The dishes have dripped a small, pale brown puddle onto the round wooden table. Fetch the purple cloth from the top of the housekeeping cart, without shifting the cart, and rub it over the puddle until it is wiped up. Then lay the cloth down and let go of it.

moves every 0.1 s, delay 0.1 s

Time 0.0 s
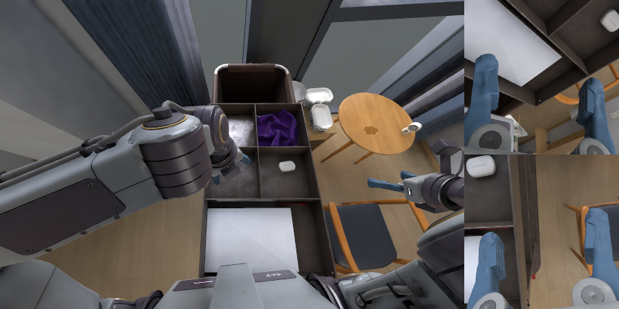C568 R603598271501591541598490520072e550526240 L502591275522597495584484553072e442532241

hold
R496503506501501500500
R489509516503501501500
R480516528505502502500
R473521538507503503500
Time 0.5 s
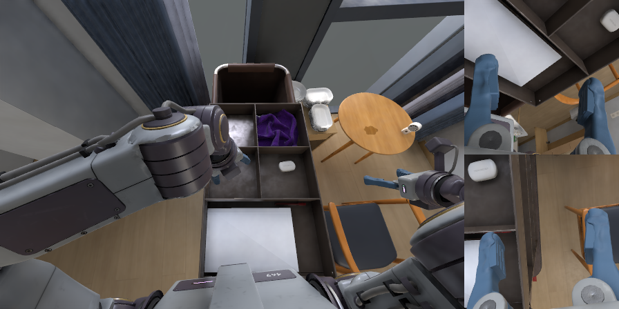C568 R600600275501590543598490518072e549527241 L502591275522597495584484552072e442532241

R469525544508504503500
R466526548509504503500
R465527549510504503500e486514515
R465527550510503503500e492509509
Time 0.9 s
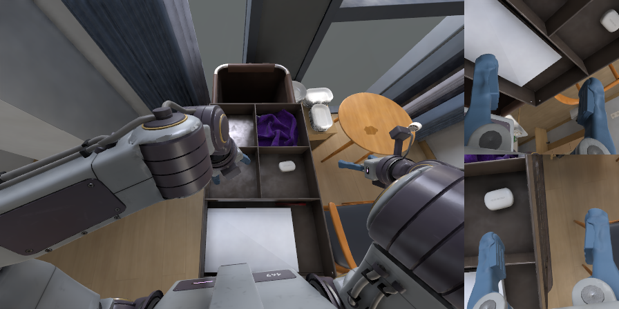C568 R590609290500586551599492513072e544532247 L502591275521598495584484552072e442532241

R465527549510503503500e499504505
R464527549510504503500e504503505
R464526550510504503500e508503507
R464527550510504503500e525500508
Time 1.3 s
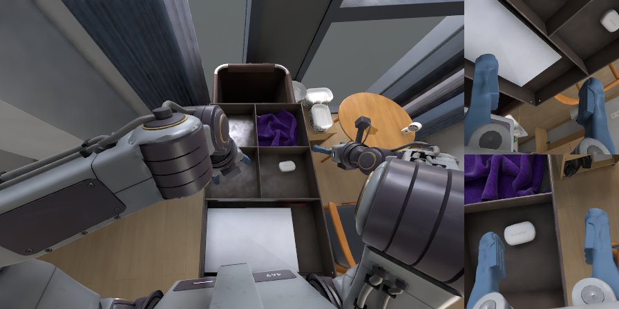C568 R579618306500581559599494509072e545533250 L502591275522598495584484552072e442532241

R464527550510504503500e550498509
R464525550511503503500e565504513
R463522550511504503500e564516520
R465520549511504503500e551528527
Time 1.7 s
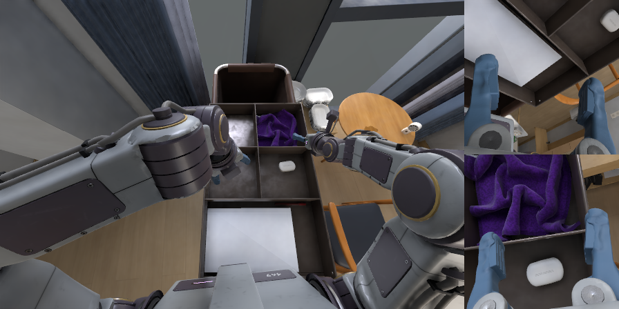C568 R568628322499574567600497505072e561535254 L502591275522597495584484552072e442532240

R469519544510505503500e534534528
R475517537508504503500e520534526
R483513526506503502500e510526518
hold
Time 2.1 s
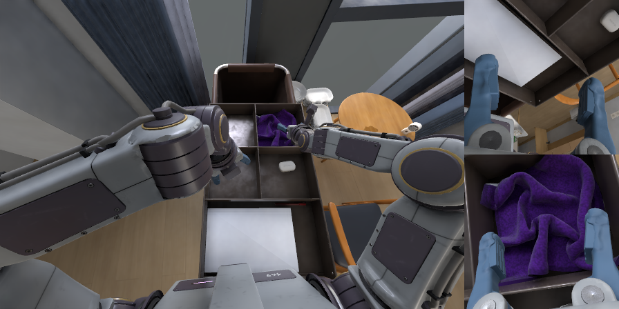C568 R559634335500568573600500500072e570545263 L502591275522598495584484552072e442532240

R496503506
hold
hold
hold
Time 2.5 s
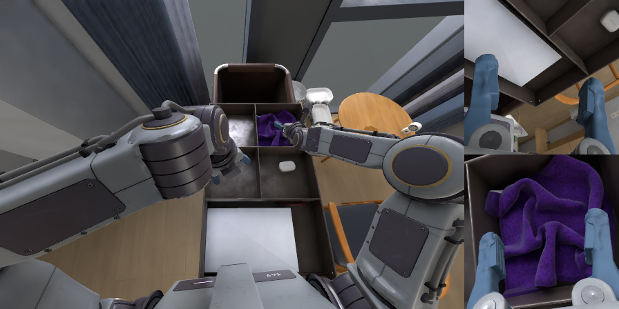C568 R558634337500567574600500500072e570547264 L502591275522597495584484552072e442532240

R499511505498500500500e504510506
R497522510495500500500e507521512
R496535515492500500500e509534518
R496542517491500500500e509542519
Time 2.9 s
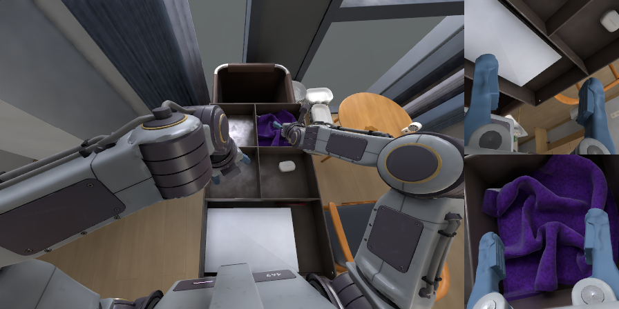C568 R557640339500570571600500500072e572552267 L502591275522597495584484552072e442532241

R496547517490500500500e508547518
R497547515490500500500e505550517
R498545513e504548513
R499542510496500500500e504545509
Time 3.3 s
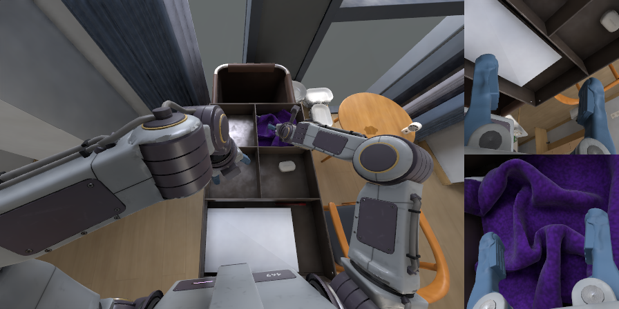C568 R556655345500577563600500500072e574568273 L502591275522598495584484552072e442532240

R500537507498500500500e504540506
R500531505e501533504
R500523504499500500500
R501517503
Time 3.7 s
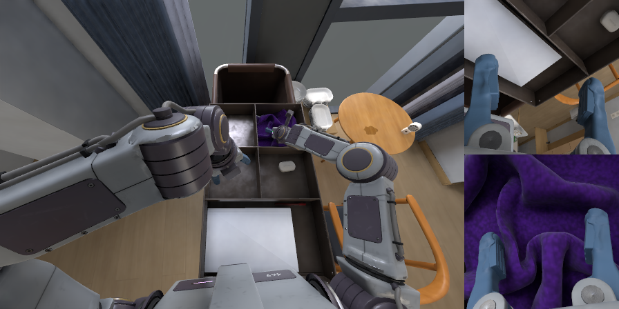C568 R556666347500579562600500500072e574579274 L502591275522597495584484552072e442532241

hold
R500505501
hold
R500503499500500500490
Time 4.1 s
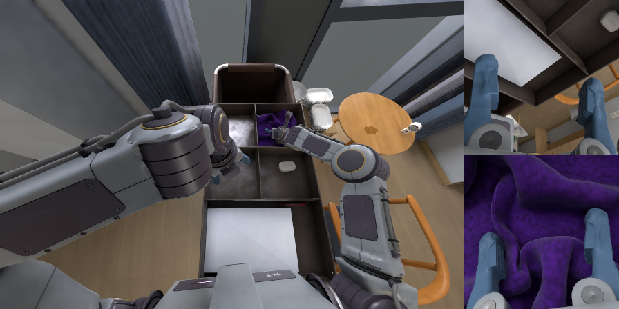C568 R556667348500579562600500500072e574581274 L502591275522597495584484552072e442532240

R500503499500500500490
R500502499499500500490
hold
R500503499499500500490
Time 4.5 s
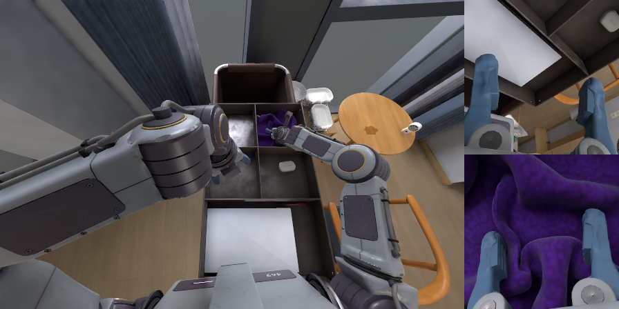C568 R556667348500579562600500500063e574581274 L502591275522597495584484552072e442532240

R499503499500500500490
R499504498500500500490
R499504498500500500490
R500504498499500500490
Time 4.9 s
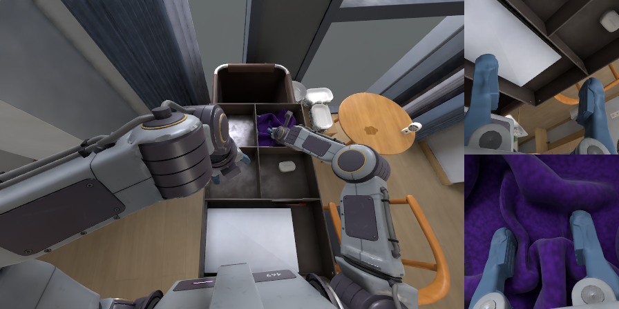C568 R556667348500578562600500500046e574581274 L502591275522597495584484552072e442532240

R500504498499500500490
R500504498499500500490
R500504498499500500490
R500504498499500500490
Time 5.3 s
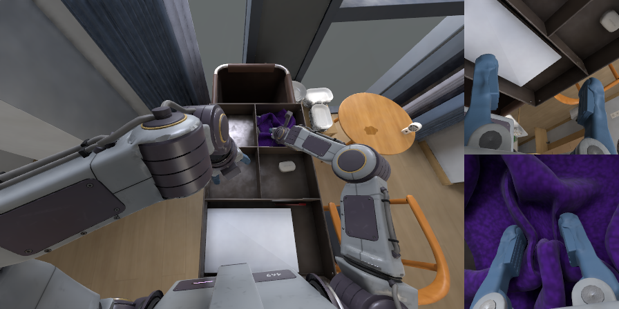C568 R556667348500578562600500500027e574581274 L502591275522597495584484552072e442532240

R500504498499500500490
R500504498499500500490
R499504498499500500491
R499504498499500500493
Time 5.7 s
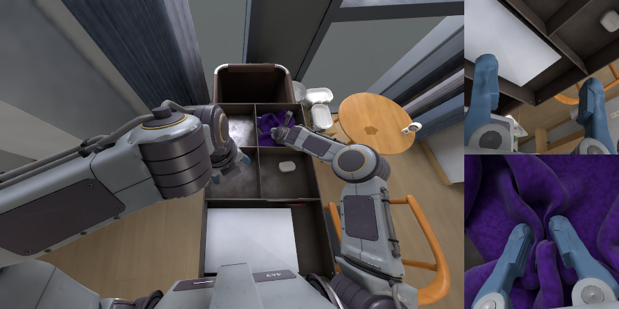C568 R556667348500579562600500500011e574581274 L502591275522597495584484552072e442532240

R500504498499500500494
R500504498499500500495
hold
hold
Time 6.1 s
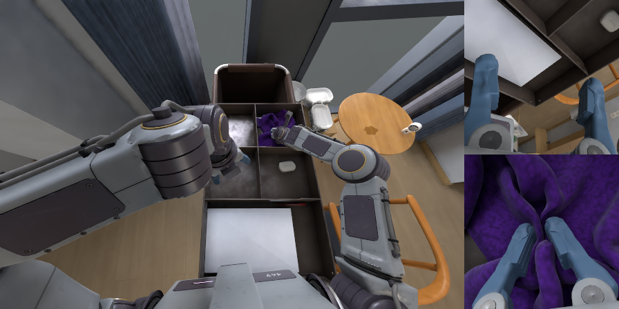C568 R556667348500579562600500500008e574581274 L502591275522597495584484552072e442532240

hold
R500489499501500500500
R500474499503500500500
R500455500505500500500
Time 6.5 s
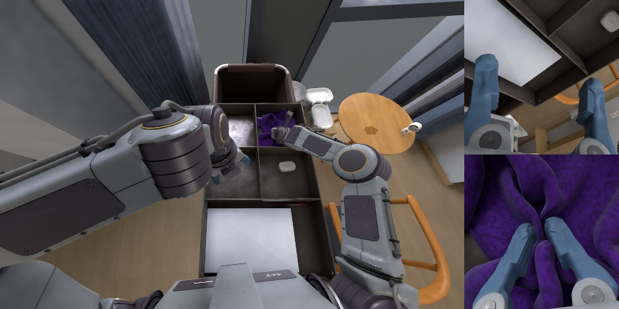C568 R556664347500578563600500500007e575579274 L502591275522597494584484552072e442532240

R500441501506500500500
R500434499506500500500
R500431497506500500500
R500430496506500500500
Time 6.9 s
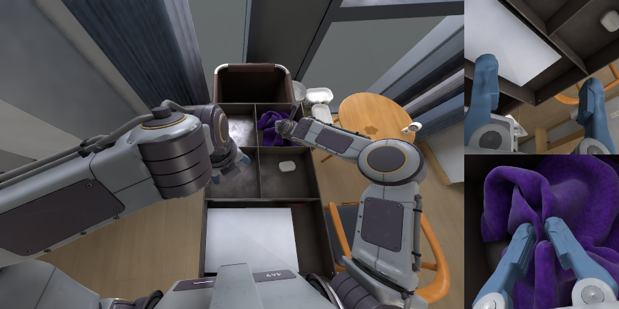C568 R556645347500573568600500500007e580565270 L502591275522597495584484552072e442532240

R500430494506500500500
R501430493506500500500e510459477
R501430492505500500500
R501430492505500500500
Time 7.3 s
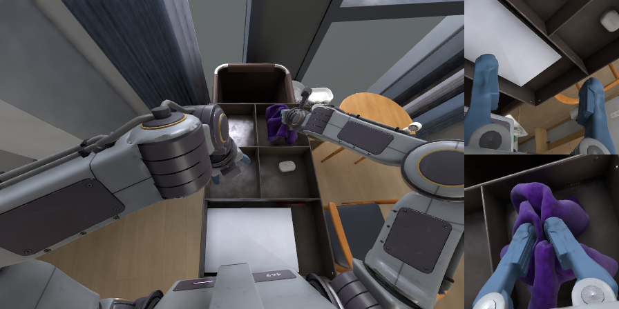C568 R556622345500569573600500500007e584552263 L502591275522597495584484552072e442532241

R501430491505500500500
R501432491505500500500
R501435491505500500500
R500444493505500500500
